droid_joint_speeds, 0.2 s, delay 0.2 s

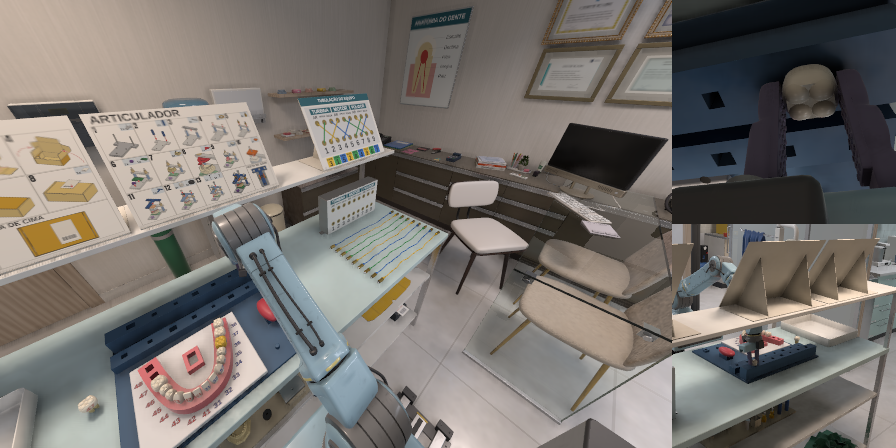R joints -3 50 -10 78 0 48 -23, 713 -32 76, 20 0 -98, -1 -100 0, 28. Torso joints 510. Base. Camera 5 124 697, 61 -57 -56, -68 -73 0

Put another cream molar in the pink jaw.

[0.01, -0.12, 0.02, 0.06, 0.02, -0.04, 0.00, 0.99, 0.000, 0.000, 0.000, 0.00]
